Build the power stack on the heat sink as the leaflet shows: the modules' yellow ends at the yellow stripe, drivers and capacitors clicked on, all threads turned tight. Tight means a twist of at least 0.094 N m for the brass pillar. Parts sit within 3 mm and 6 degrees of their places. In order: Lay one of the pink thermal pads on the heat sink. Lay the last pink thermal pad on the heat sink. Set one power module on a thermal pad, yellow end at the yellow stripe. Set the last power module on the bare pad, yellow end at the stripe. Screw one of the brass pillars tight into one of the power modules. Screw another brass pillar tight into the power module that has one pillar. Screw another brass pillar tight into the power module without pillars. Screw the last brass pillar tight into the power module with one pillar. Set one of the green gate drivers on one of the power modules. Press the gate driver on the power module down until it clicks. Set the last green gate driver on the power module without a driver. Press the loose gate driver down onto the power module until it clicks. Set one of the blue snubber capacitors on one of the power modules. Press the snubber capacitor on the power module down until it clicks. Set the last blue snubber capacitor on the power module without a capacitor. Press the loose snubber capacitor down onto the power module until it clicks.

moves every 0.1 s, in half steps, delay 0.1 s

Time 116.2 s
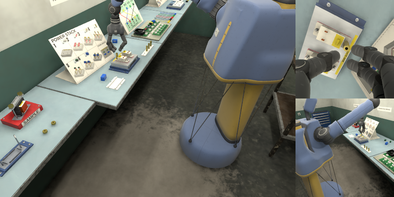C539 R448659579497600499400497493016t500479676i515521678m485515677e509547667

R553476549503430533500m500503501e555492604
R557484551509422534500
R556492553516418529500
R557496551521418522500e553496577
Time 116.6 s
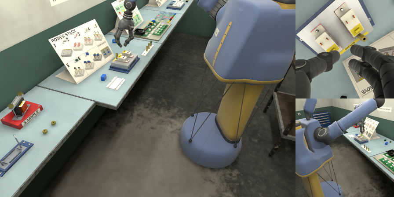C539 R458655590475597496420477445017t500480677i515520678m485519678e521543685

R558498554524418512500t500499500e548496566
R558500554527418506500e546496558
R556504555528418502500e542500553
R556506555530418501500e542504553
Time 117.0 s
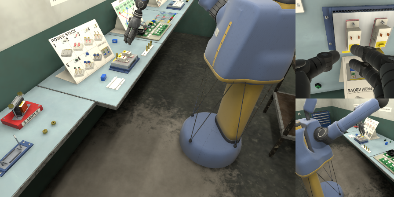C539 R469656601468595496467485407018t500479677i515520678m485519678e531541699

R556508555531418499500e541506549
R556508555531416497500e541510549
R556510555530416493500e539512549
R556512555526418488500e537516546
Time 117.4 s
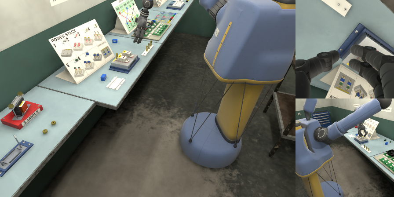C539 R481658613471596498526506404018t500479677i515520678m485519678e540542709

R554518555523418481500e534518544
R551520551518420475500e525520534
R547526550515420472500e518522529
R543532545509426471500e510526524
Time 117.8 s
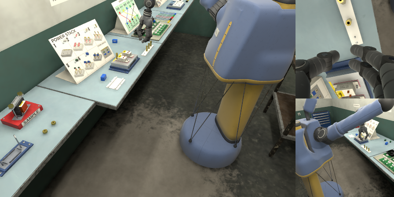C539 R492662625485599499576511436018t500479677i515520678m485519678e548545718

R533538534506448477500e499526516
R520540517502470486500e491524507
R509526506501488494500
R504506501500496498500
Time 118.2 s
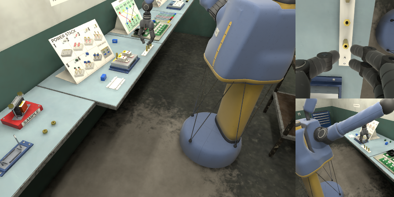C539 R498671631499600499594500465018t500479677i515520678m485519678e548549721

hold
hold
R502508498
R502518500
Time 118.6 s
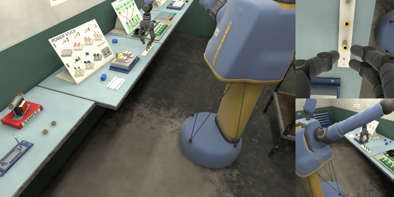C539 R498671632500600499594500466018t500479677i515520678m485519678e548550721

R502524500
R502520500
R502518498
R502514498
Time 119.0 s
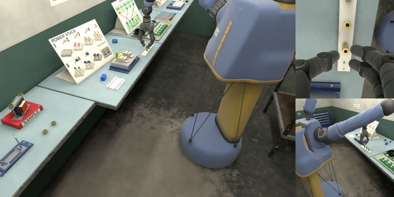C539 R498676632500600499594500466018t500479677i515520678m485519678e546552722

R502508498
hold
hold
hold
Rt500505500i500495500m500495500
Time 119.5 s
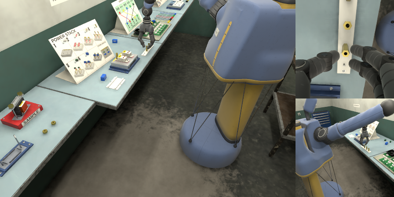C539 R498678632500600499594500466018t500479677i515520678m485519678e545554722

hold
Rt500505500i500495500m500495500
Rt500505500i500495500m500495500
Rt500505500i500495500m500495500
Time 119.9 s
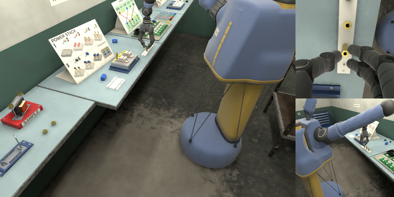C539 R498678632500600499594500466008t500484677i515515678m485514678e545554722

Rt500501500i500499500m500495500
Rt500502499i500498499m500499499
Rt500505498i500495498m500498499
Rt500509496i500492497m500496498
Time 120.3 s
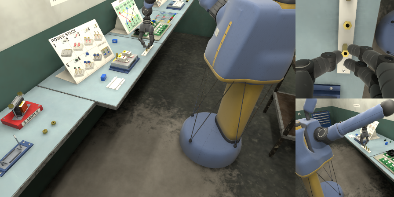C539 R498678632500600499594500466005t500485677i515514679m485510678e545553722

Rt500511495i500490496m500494497
R502486498t500509496m500495498
R501464496502498500500i500489496e510484500
R494444485502482500500e509466491
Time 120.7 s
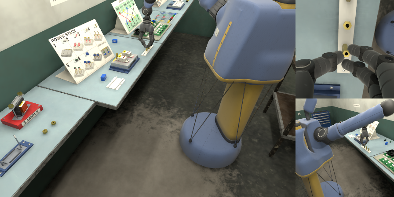C539 R498677632500600499594500466000t500488676i515514679m485505675e546553722

R485430467502456502500e500456476
R476432450500430502500e488454462
R471446437502414502500e474456447
R468460434502408502500e469462442
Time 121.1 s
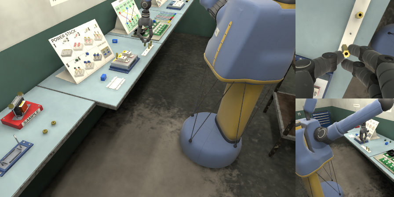C539 R494664625499600500600501502000t500488676i515514679m485504675e545544716

R468468432502406502500e469466442
R468472434502406502500e469468442
R470476433501406504500e471470441
R468480432501406504500e463496452
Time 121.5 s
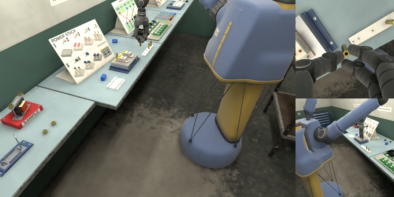C539 R487658611497600501577502564000t500488676i515514679m485504675e539535703

R468482432504406503500e457510455
R468484434504406503500e461500449
R470486435504406503500e471484441
R470488433504404503500e474480435
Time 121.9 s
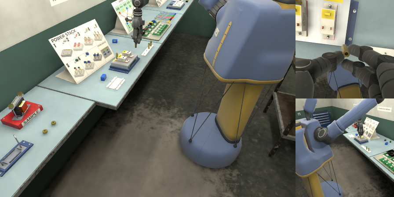C539 R479655597495600501519500598000t500488676i515514679m485504675e531533691

R468492432503406505500e474484435
R468494432505406505500e476482433
R470498433506406503500e477482430
R470504435506408503500e477486430
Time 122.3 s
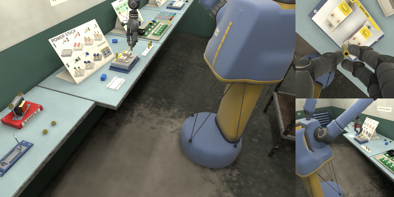C539 R473654585493600501460497592000t500488676i515514679m485504675e525528676

R473512441506414503500e476494433
R479522454506432503500e478502448
R489528470502458502500t500507498i500488495
R496524485500480502500
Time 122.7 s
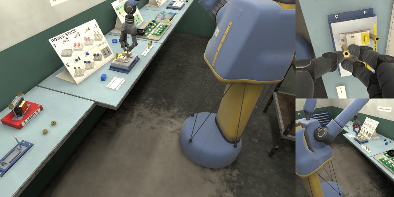C539 R467657572492600501414492550000t500488676i515514679m485504675e521525661

R501512496
hold
hold
hold
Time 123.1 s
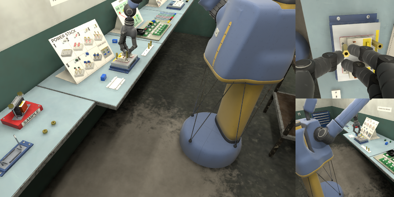C539 R466660571491600501411492545000t500488676i515514679m485504675e519527659

R502498498500496500500
R500500498500490498500
R500502498500486498500
R502502498500486498500
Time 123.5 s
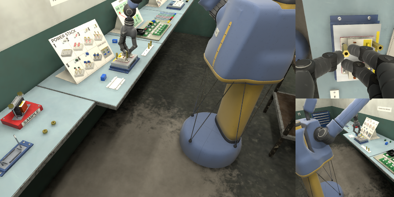C539 R466660571492600500409492541000t500488676i515514679m485504675e519527659

R502500498500486498500
R502502500500486500500
R500504500500486500500
R500504500500486498500
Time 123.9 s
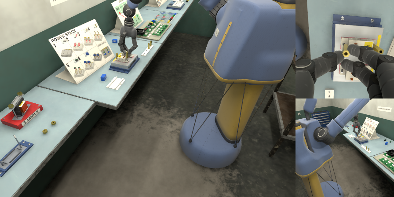C539 R466661571492600499405493531000t500488677i515514678m485504675e519527660

R500504500500486498500
R502506500500486498500
R502506500500488498500
R500508500500488498500
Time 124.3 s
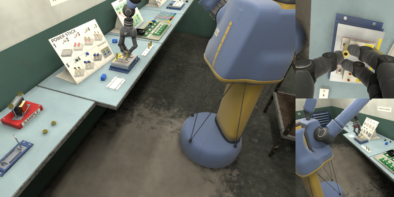C539 R466661571494600498402494521000t500487677i515514678m485504675e519527660

hold
hold
R502506500502500500500
hold
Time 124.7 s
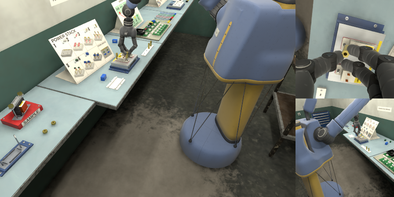C539 R466661571494600498402495517000t500487677i515513678m485504675e519527660

Re497502493
R500506500501500496500e500496490
R500508500499500494500e500494486
R498508500497500491500e501490482
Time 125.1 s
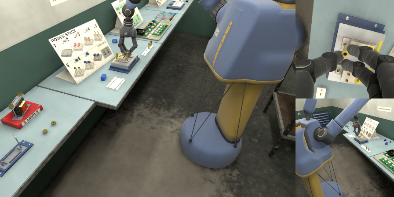C539 R466662571496600498401496517000t500487677i515513677m485504675e519526659

R500508500497500491500t500509496i500491497e503488480
R498508500499502492500e501490480
R498510500499502492500e499494480
R498508500497500491500e497496481
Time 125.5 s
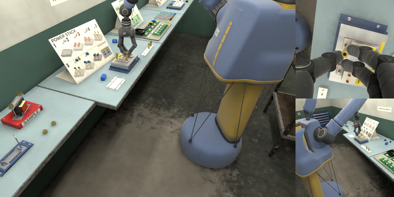C539 R466662571501600496401502517000t500487676i515513677m485504675e521522655

R500508500497500491500e496498485
R502498500502500502500e495506503
Re495510507
hold
